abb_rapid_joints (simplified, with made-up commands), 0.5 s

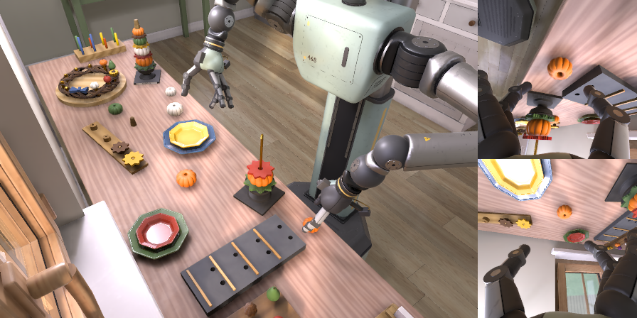R joints 144 54 -123 143 -65 -3 72, 471 -206 251, 52 11 -85, -24 97 -2, 90, tips 0 -55 145, 23 102 129, 0 52 147, -23 102 129. L joints 89 76 -100 130 -57 0 -16, 423 236 62, 16 -40 -90, 93 38 0, 86, tips 0 53 145, 23 -103 129, 0 -50 147, -23 -102 129. Torso joints 663. Base. Camera 977 560 839, -48 -55 -68, -75 66 -1
T_ROB_R: MoveAbsJ [143.8,53.9,-122.8,142.6,-65.0,-2.6,71.8], v10, fine, tool0;
T_ROB_R: g_MoveTo 89.6;
T_ROB_R: Set_thumb [0.0,-55.1,145.0];
T_ROB_R: Set_index [23.0,102.2,128.9];
T_ROB_R: Set_middle [0.0,52.2,146.9];
T_ROB_R: Set_ring [-23.0,102.2,128.9];
T_ROB_L: MoveAbsJ [89.0,75.9,-100.2,129.5,-57.1,-0.4,-16.3], v10, fine, tool0;
T_ROB_L: g_MoveTo 85.7;
T_ROB_L: Set_thumb [0.0,53.4,145.4];
T_ROB_L: Set_index [23.0,-102.6,129.1];
T_ROB_L: Set_middle [0.0,-50.0,146.9];
T_ROB_L: Set_ring [-23.0,-102.4,129.0];
Set_torso [662.7];
Set_base [0.0,0.0,0.0];

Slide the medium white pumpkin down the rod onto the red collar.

T_ROB_R: MoveAbsJ [142.0,86.7,-127.2,138.8,-71.1,-2.7,28.3], v300, fine, tool0;
T_ROB_R: Set_thumb [0.0,-54.6,145.1];
T_ROB_R: Set_index [23.0,102.3,128.8];
T_ROB_R: Set_middle [0.0,52.6,146.9];
T_ROB_R: Set_ring [-23.0,102.3,128.8];
T_ROB_L: MoveAbsJ [89.1,75.8,-100.2,129.5,-57.2,-0.3,-16.2], v10, fine, tool0;
T_ROB_L: g_MoveTo 86.2;
T_ROB_L: Set_thumb [0.0,53.0,145.4];
T_ROB_L: Set_index [23.0,-102.5,129.2];
T_ROB_L: Set_middle [0.0,-50.4,146.8];
T_ROB_L: Set_ring [-23.0,-102.5,128.9];
Set_base [-0.1,-0.1,0.0];
